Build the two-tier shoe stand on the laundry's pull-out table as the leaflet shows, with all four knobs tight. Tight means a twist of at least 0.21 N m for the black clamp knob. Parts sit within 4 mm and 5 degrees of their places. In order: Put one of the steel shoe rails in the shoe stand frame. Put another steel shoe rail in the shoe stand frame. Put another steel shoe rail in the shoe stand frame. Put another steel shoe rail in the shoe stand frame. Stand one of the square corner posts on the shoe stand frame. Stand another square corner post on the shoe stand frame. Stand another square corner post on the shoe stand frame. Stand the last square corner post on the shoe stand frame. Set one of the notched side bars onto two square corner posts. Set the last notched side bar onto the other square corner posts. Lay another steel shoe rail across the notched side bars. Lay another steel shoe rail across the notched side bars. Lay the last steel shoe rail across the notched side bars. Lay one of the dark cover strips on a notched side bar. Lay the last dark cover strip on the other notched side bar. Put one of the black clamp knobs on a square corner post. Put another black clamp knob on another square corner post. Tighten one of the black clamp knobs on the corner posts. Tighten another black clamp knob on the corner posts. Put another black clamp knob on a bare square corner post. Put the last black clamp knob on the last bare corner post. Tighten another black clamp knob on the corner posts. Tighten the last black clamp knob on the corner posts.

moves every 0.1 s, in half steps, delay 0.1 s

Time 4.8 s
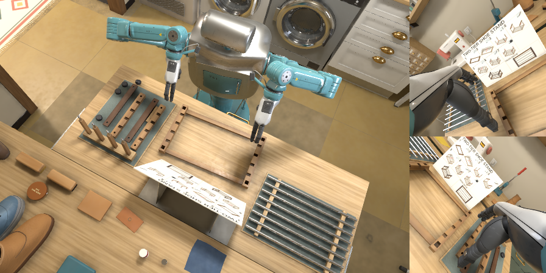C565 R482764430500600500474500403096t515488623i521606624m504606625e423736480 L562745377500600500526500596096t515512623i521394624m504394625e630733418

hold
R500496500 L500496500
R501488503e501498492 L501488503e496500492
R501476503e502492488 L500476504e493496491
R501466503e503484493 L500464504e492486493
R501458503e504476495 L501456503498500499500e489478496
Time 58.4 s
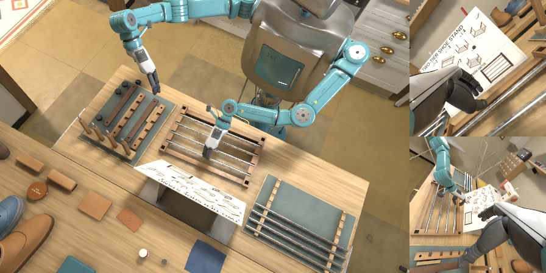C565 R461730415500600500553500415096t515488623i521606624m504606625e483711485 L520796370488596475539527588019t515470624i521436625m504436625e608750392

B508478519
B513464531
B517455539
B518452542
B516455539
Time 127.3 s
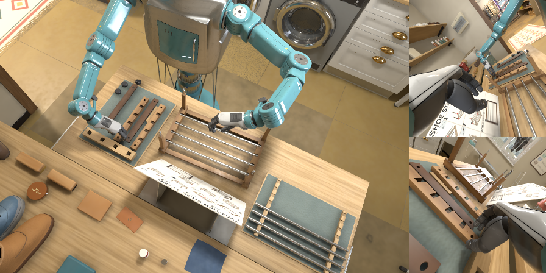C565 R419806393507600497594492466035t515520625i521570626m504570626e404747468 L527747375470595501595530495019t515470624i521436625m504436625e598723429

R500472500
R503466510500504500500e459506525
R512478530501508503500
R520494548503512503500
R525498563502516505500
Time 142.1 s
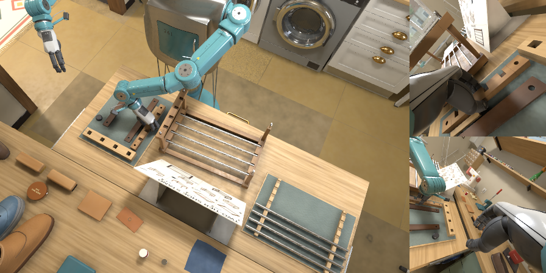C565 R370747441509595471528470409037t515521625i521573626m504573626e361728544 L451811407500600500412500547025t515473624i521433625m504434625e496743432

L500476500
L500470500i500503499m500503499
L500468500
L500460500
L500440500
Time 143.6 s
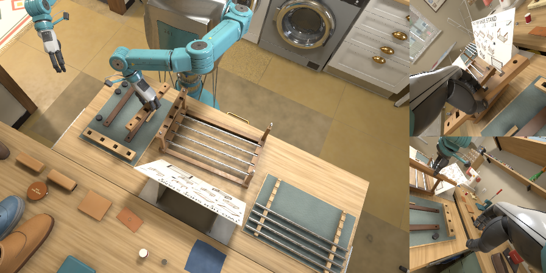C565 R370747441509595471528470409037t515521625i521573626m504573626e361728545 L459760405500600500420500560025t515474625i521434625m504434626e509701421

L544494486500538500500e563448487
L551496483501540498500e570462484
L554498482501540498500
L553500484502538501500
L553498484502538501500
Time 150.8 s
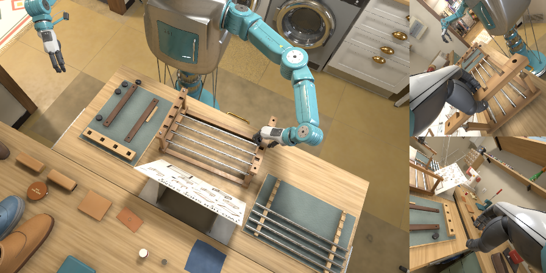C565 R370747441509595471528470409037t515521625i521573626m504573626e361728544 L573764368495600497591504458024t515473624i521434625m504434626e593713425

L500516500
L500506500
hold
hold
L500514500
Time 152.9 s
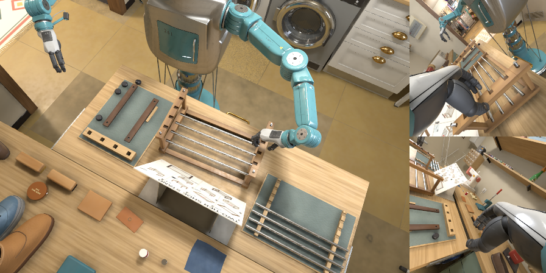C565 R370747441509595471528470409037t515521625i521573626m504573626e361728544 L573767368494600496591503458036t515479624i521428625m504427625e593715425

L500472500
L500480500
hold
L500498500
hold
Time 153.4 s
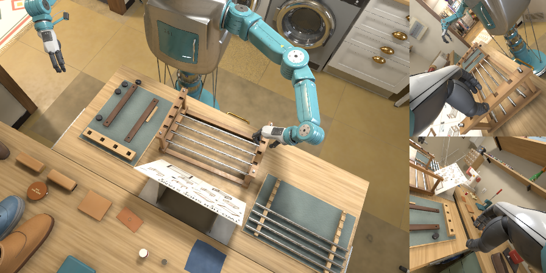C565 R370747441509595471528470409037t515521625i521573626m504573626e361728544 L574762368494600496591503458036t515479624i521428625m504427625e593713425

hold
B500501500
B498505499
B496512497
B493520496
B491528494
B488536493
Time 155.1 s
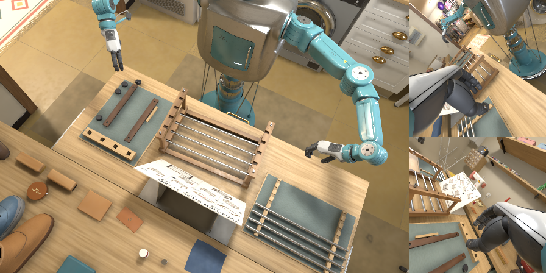C565 R430747445506595470519470407037t515521625i521573626m504573626e431728549 L626762353494600497586503450036t515479624i521428625m504427625e651713409

B480562487
B481558488
B482554489
B484549490
B486543491
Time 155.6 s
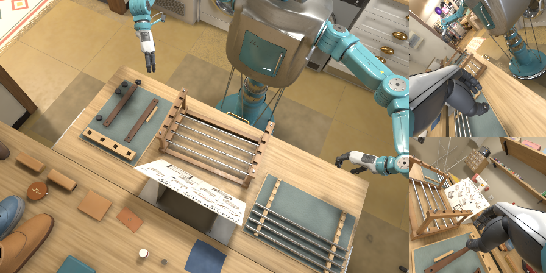C565 R464747445504595470514470406037t515521625i521573626m504573626e473728548 L655762343494600497584503445036t515479624i521428625m504427625e685713396

B488536492
B490529493
B492522495
B495515497
hold
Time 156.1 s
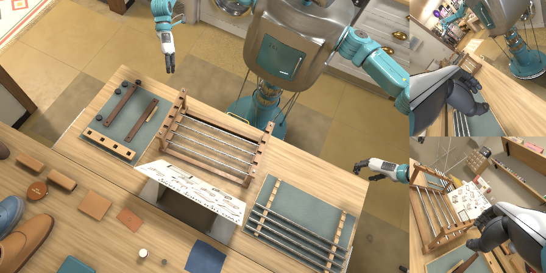C565 R479747444504595470512470405037t515521625i521573626m504573626e488728548 L668762338494600497582504443036t515479624i521428625m504427625e696713391

hold
hold
hold
hold
hold
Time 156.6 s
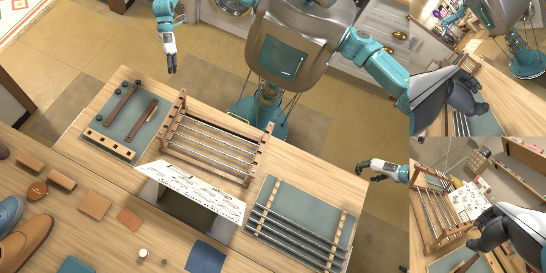C565 R480747444504595470512470405037t515521625i521573626m504573626e490728548 L668762337494600497582503443036t515479624i521428625m504427625e698713390

hold
R491490490506492502500 Lt500498500i500502500m500501500
R483476477511484504500 Lt500495500i500505500m500505500
R477466464515478506500 Li500505500
R475462459519474507500 Lt500496500i500505500m500505500
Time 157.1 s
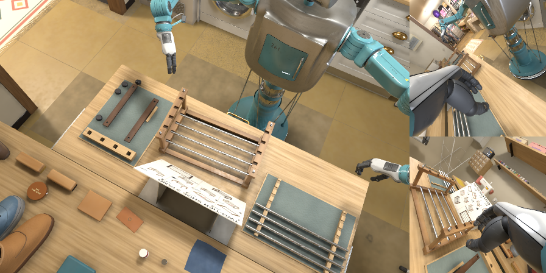C565 R479745442504596474517473405037t515521625i521573626m504573626e488732540 L669762338494600497582503443032t515477624i521430625m504429625e698713390

R475458459521470508500 Lt500496500i500504500m500505500
R475458459521470508500 Lt500499500i500502500m500501500
R475460459519472507500 Lt500495499i500504499m500501500
R476462461518474509500 Lt500501500i500501500
R480470469514480508500 Lt500497499i500503499m500502499
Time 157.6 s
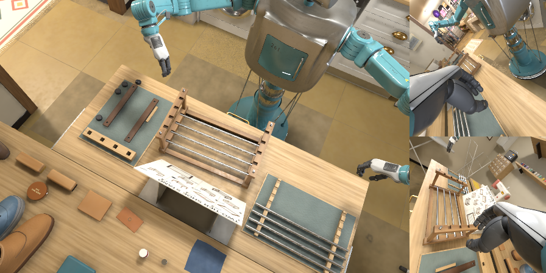C565 R472735432503600492543491410037t515521625i521573626m504573626e486726509 L669762337494600497582503443021t515471624i521436625m504434625e698713390

R486478480511486506500 Lt500500501i500498500m500501500
R491488490506492502500 Lt500498500i500501500
Lt500496499i500502500m500501500
Lt500501500i500499500m500500501
Lm500500501
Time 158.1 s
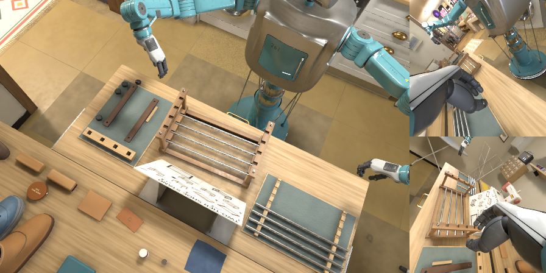C565 R469729428501600500553500415037t515521625i521573626m504573626e490716495 L669762337494600497582503443017t515469624i521438625m504436625e698713390

Lm500499500
Lm500500499
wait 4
L499504497501496496500
L498510493502490490500
L496520488502484484500
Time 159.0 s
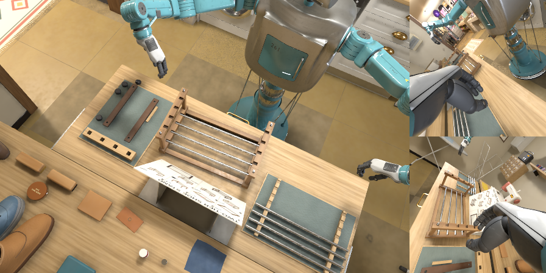C565 R469729428500600500553500415037t515521625i521573626m504573626e489716495 L668763337496600498583502445020t515471624i521436625m504436625e697713390

L493526485501476479500e493508495
L491532479501468475500e493516495
L488538474498462471500e490512492
L484542468497456469500e486516492
L480544463492450469500e484514492
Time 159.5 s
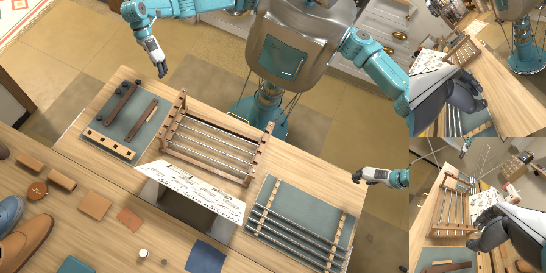C565 R469729428500600500553500415037t515521625i521573626m504573626e489716495 L667771332518598500593483469020t515471624i521436625m504436625e694716388

L475548459489446472500e482520491
R500500500 L470546455483444477500e484526492
L465546451479442481500e484528496
L456542447475440488500e482526496
L448538444471440498500e482528496
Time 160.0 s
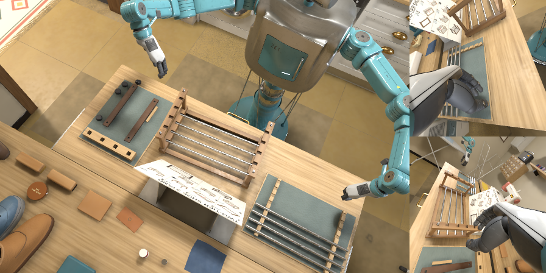C565 R469730428500600500553500415037t515521625i521573626m504573626e489716495 L661782322537593503592463514020t515471624i521436625m504436625e690721386

L441534446467444507500e486532497
L436528448467448513500e485534499
L430522452468452522500e485534499
L428516458468458529500e488534498
L426510464471464532500e489532502
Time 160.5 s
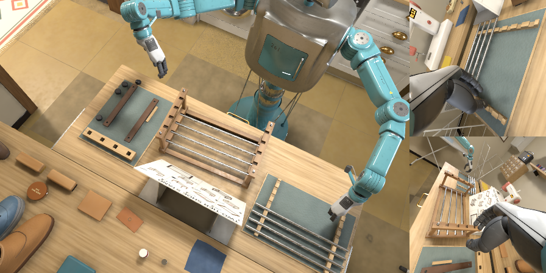C565 R469730428500600500553500415037t515521625i521573626m504573626e489716495 L644791307528596495571483568020t515471624i521436625m504436625e684731385

L428504469476468536500e489532502
L432500476480474537500e490530503
L440498484483480534500e494526504
L447494488486486531500e495522507
L455494494489490528500
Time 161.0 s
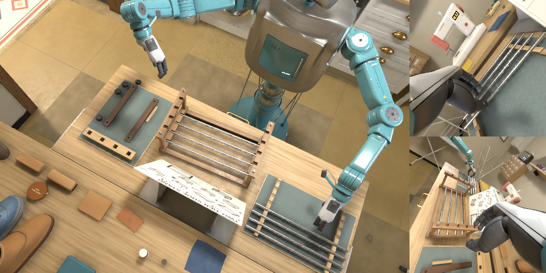C565 R469730428500600500553500415037t515521625i521573626m504573626e489716495 L626791300504598482554513583020t515471624i521436625m504436625e681737386

L465494496492492522500
L477496498494494515500
L487498500496498509500
L494500500499500504500
hold
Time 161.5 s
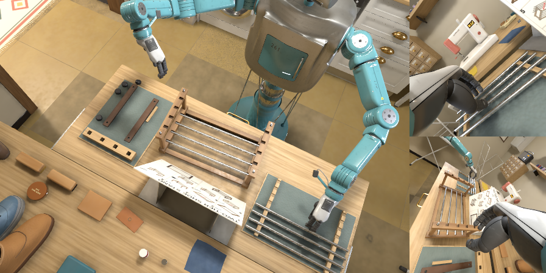C565 R469730428500600500553500415037t515521625i521573626m504573626e489716495 L618790299488596476544527585020t515471624i521436625m504436625e681740386

hold
L502504501
L502520501
L500538500
L500546500
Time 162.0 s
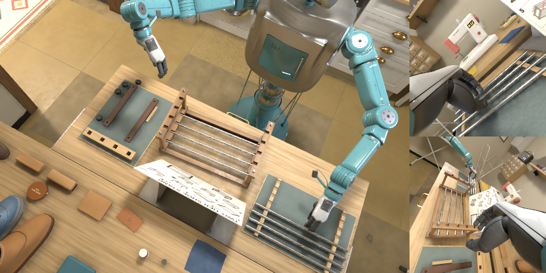C565 R469730428500600500553500415037t515521625i521573626m504573626e489716495 L618794299487596476544527585020t515471624i521436625m504436625e679742387

L501542498
L501534498
L500526500
L500516500
L500508500
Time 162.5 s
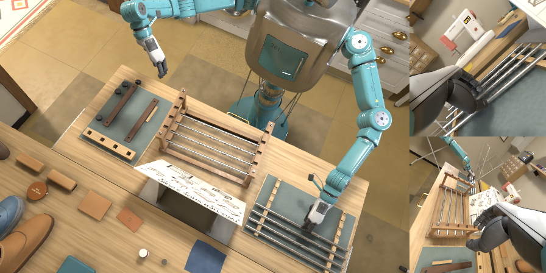C565 R469730428500600500553500415037t515521625i521573626m504573626e489716495 L618802299487596476544527585020t515471624i521436625m504436625e677745387

hold
hold
L496516500
L494532500
L493538495
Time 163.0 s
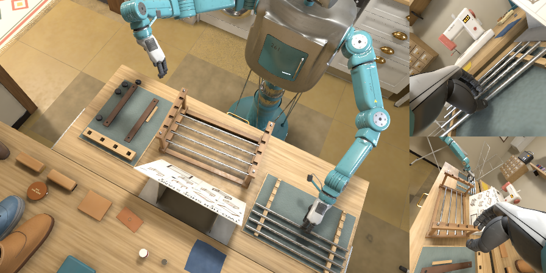C565 R469730428500600500553500415037t515521625i521573626m504573626e489716495 L617806299487596476544527585020t515471624i521436625m504436625e675747387

L494530493t500498500i500501500m500502500
L498518495500498500500t500495500i500504500m500504500
Lm500504500
Lt500496500i500504500m500504500
Lt500496500i500499500m500499500
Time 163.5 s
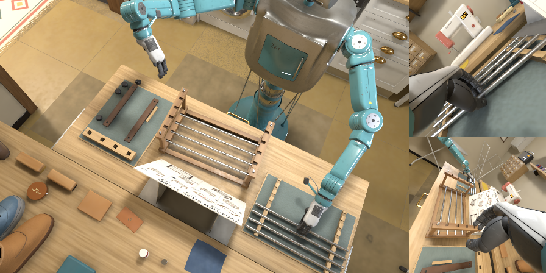C565 R469730428500600500553500415037t515521625i521573626m504573626e489716495 L616810298487596475544528586012t515466624i521439625m504439625e671749387

Lt500496500
Lt500496500
Lt500496500
L500490500t500498499i500502500m500501500
L500472500t500494498i500506499m500504499
L500458500t501489495i499509497m500505498
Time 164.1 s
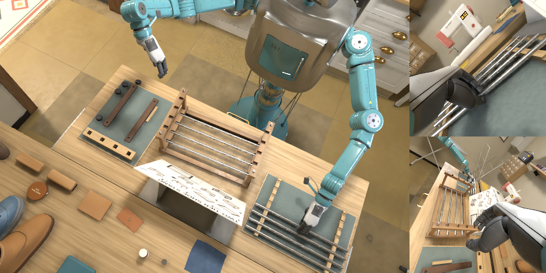C565 R469730428500600500553500415037t515521625i521573626m504573626e489716495 L616809298488596476544527586010t515462625i521437625m504437625e672749387

L500456500
L490454505t501488496m500505499
L471448515
L452436525503500499500
L441422531503498497500e492468486
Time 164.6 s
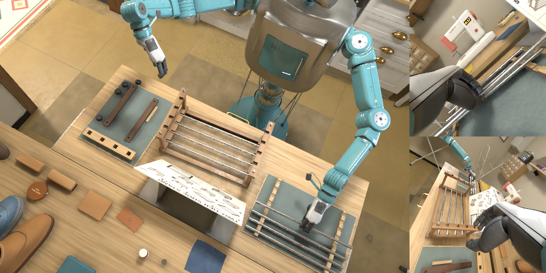C565 R469730428500600500553500415037t515521625i521573626m504573626e489716495 L613796300488596476544527586007t515461624i521439625m504439625e676744386

L435414535503498497500
L433414537503498497500
L433414537505498498500
L433414535503498497500
L433418541503500497500
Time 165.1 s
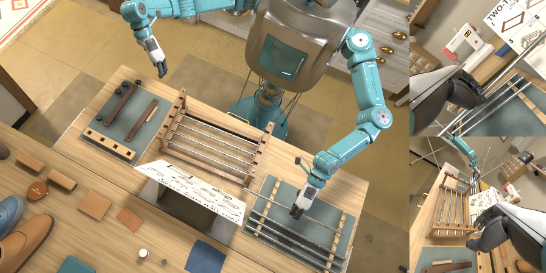C565 R469730428500600500553500415037t515521625i521573626m504573626e489716495 L597776308490597478543524587007t515461624i521439625m504439626e671737384

L431428553503500497500
L432444566503498497500e460474493
L436466580503498497500e461484496
L438484590506498496500e464492499
L443496596e463500501
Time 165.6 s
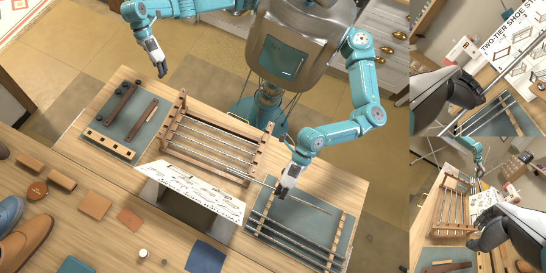C565 R469730428500600500553500415037t515521625i521573626m504573626e489716495 L580760324493598481542520588007t515461624i520439625m504439626e661731382

L444504598505498498500e461504502
L446506599503498497500e454504504
L443504600503498497500e446504507
L444502598503498497500e440502512
L446504599505498498500e437502515
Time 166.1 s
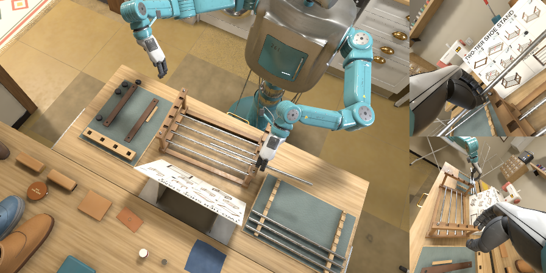C565 R469730428500600500553500415037t515521625i521573626m504573626e489716495 L565760349496599484541517590007t515461624i520439625m504439626e650732383

L446504599505498498500e433502518
L444504598503500497500e428502522
L444504598503500497500e423500529
L446504599504498495500t500489496m501505497e423500535
L445504601505498498500e425484536
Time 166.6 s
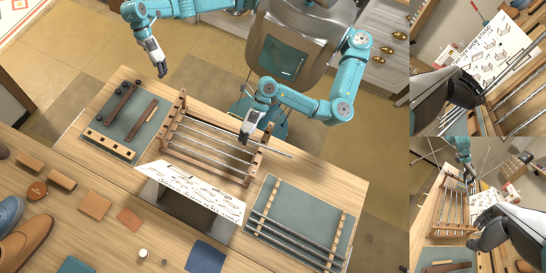C565 R469730428500600500553500415037t515521625i521573626m504573626e489716495 L550761378499599487540512591007t515461624i520439625m504439626e628732390

L446504599505498498500e428466537
L448502592503498497500e431458540
L456502577e440462539
L467502558503500499500e459466529
L480506535e476474519
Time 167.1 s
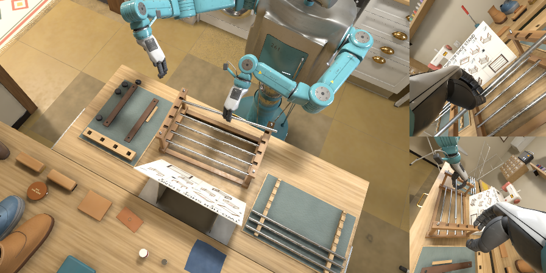C565 R469730428500600500553500415037t515521625i521573626m504573626e489716495 L537762402501599490539509592007t515461624i520439625m504440625e612723400

L492516514e491488507
L499518504e500494500
L501512498e501492498
Le501490498
hold
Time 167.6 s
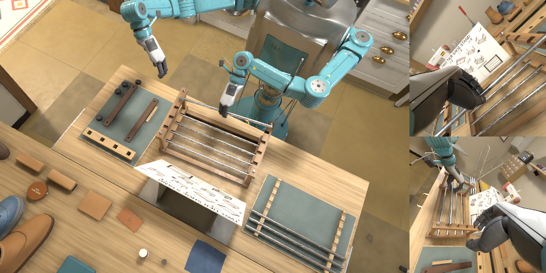C565 R469730428500600500553500415037t515521625i521573626m504573626e489716495 L535766405501600491539508592007t515461624i520439625m504439625e610720400

hold
hold
L503504499500504500500
L503512497500508500500
L501520498
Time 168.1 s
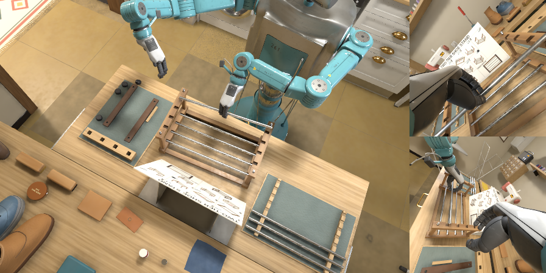C565 R469730428500600500553500415037t515521625i521573626m504573626e489716495 L535766405501600491540508591007t515461624i520439625m504439625e611720400

L500522500502504501500
L495516502
L492508504500500500500
hold
L497500501
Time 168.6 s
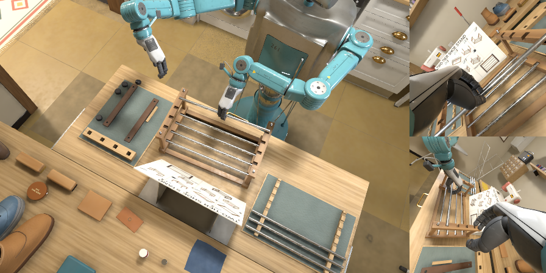C565 R469730428500600500553500415037t515521625i521573626m504573626e489716495 L534770405501600491542508590007t515461624i520439625m504439625e611723400

hold
hold
L500506500501500503500
L501512498502500505500
L503514497502500507500
L505514498502500507500t500492497i500505499m500503499
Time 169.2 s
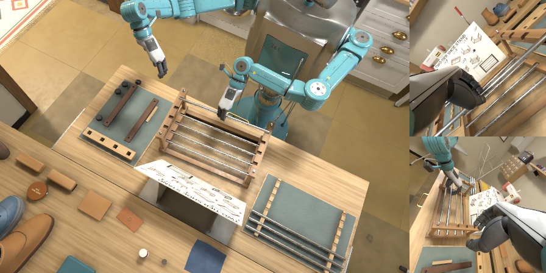C565 R469730428500600500553500415037t515521625i521573626m504573626e489716495 L534772405498600492542508590007t515461624i520439625m504439625e612724399

L504510500t500497499i500502499m500501499
Lt500501500i500499500m500499500
Lt500501500i500499500m500499500
Lt500502500i500498500m500498500
Lt500502500i500498500m500497500
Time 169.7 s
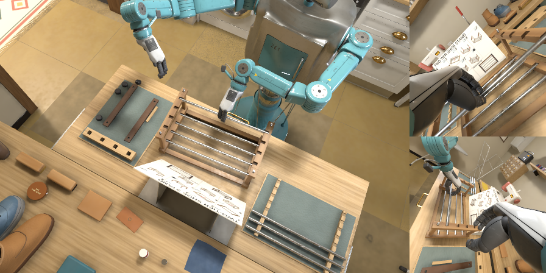C565 R469730428500600500553500415037t515521625i521573626m504573626e489716495 L535773405496600493542508590011t515464624i521438625m504438625e613725398

Lt500502500i500497500
Lt500505500i500499500m500499500
L500488500t500505500
L500468500i500501500
L500458500t500502500
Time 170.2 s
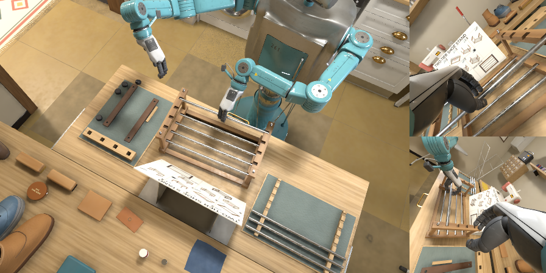C565 R469730428500600500553500415037t515521625i521573626m504573626e489716495 L535770404496600493542508590019t515469624i521436625m504436625e613724398

L500460500
L500466500
L500470500
L500480500e500482500
L500490500
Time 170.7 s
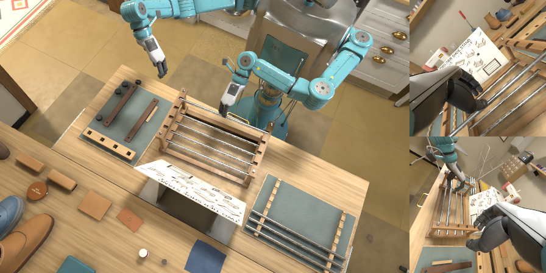C565 R469730428500600500553500415037t515521625i521573626m504573626e489716495 L535762405496600493542508590019t515470624i521436625m504436625e613719398

hold
hold
B500501499
B501509489
B503523472
B505537456
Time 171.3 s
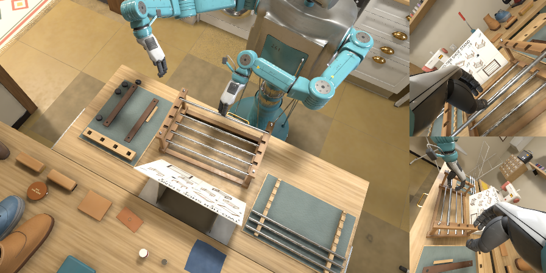C565 R468730430501600500551499414037t515521625i521573626m504573626e490716496 L534761405496600493544508589019t515470624i521436625m504436625e613719397

B506543450
B506539455
B504527469
B502510487
hold
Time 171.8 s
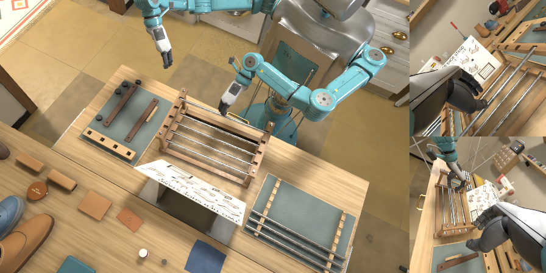C565 R474729439500600500538500407037t515521625i521573626m504573626e505716503 L535761405495600494557508582019t515470624i521436625m504436625e611719386

hold
hold
hold
hold
hold
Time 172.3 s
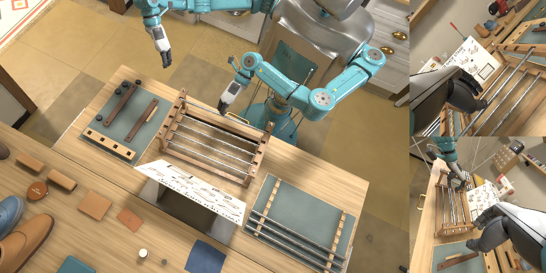C565 R473730440500600500538500407037t515521625i521573626m504573626e505716503 L535761406495600493557508582019t515470624i521436625m504436625e611719386

hold
hold
R510512508494508500500 L517500477
R518524520488516498500 L534500451497498501500
R527534530484524496500 L550500429
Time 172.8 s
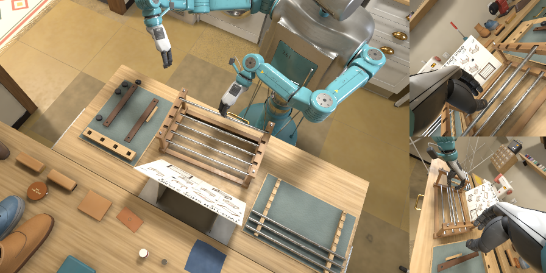C565 R475732442501600496532496406037t515521625i521573626m504573626e504722509 L538761401495600493556509582019t515470624i521436625m504436625e614719382

R532538534482526497500 L558500419497498503500
R536540535480528497500 L561500412497496503500e578498442
R538540536479528494500 L561500412496496500500e579494449
R535540537481528495500 L561500412496498500500e582496454
R532538534482526496500 L563500413497498501500e586500458
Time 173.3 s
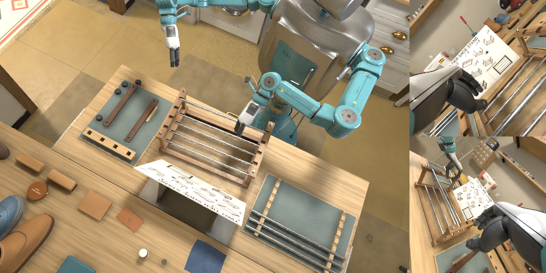C565 R483741449500598480510480402037t515521625i521573626m504573626e507733533 L552761381493599490555513583019t515470624i521436625m504436625e630719370

R527530525484522496500 L564500411497496501500e588502465
R522522517488514498500 L562500410497496501500e585502472
R512512509494508498500 L561504412495498502500e585504479
L561508412495498502500e583506484
R498500499500500500500 L561516412497496501500e581508490
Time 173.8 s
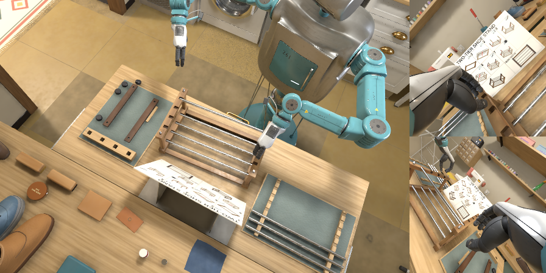C565 R489747454499596471495470405037t515521625i521573626m504573626e514731553 L569762355491599486552517584019t515470624i521436625m504436625e657720360

L560526414497496501500e577512495
L558536419495498502500e571516499
L556546420495498502500
R500500500 L553550422497496503500
L555552422497496501500
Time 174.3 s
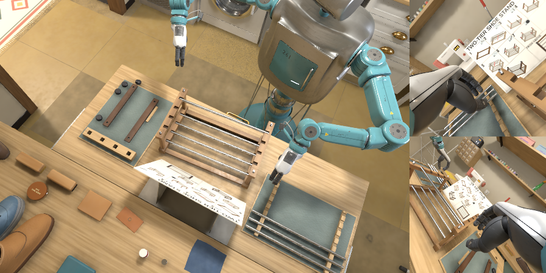C565 R488747454499596471495471405037t515521625i521573626m504573626e514731553 L583771335490598483550520584019t515470624i521436625m504436625e672723360

L554552424496498500500
L555552422495498502500
L555552422497496503500e533514508
L554552424497496503500e528508506
L554550424495498502500
